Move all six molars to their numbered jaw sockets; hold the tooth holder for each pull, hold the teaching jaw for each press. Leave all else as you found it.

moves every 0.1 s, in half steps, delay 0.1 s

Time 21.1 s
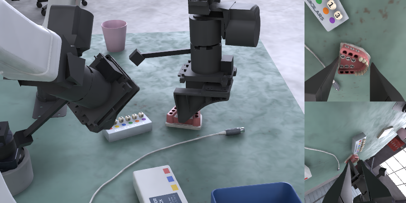C529 R475609428538561570446453570026 L510624458500600501522499598071

R504500507 L474446493497476502460
R502508503500500500500 L441462485497452511460
R504512500 L411478483497428518477
R500518496498500501500 L395492479500418523500
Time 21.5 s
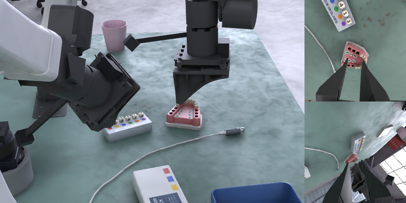C529 R475609429539560570446453570026 L506616457497600500507500600027

R500524493 L402508479502422522500
R501524494 L424520481503438517500
L452530488502460511500
L475530494502484506500
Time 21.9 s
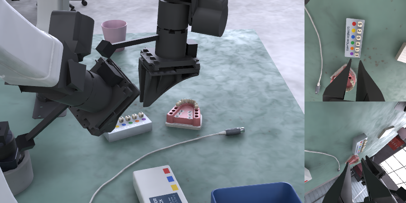C529 R475612428538560570446453570026 L488617454484599496458497591018

L492520495499496503500
L496510498
hold
hold
